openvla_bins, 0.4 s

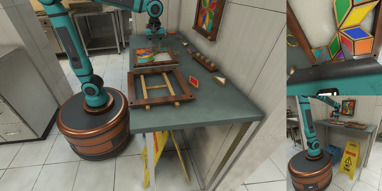R 76 -295 891, 7 77 63, -99 11 -3, 44. Camera 1232, -6 -77 -63

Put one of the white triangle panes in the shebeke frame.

127 108 134 122 130 130 189
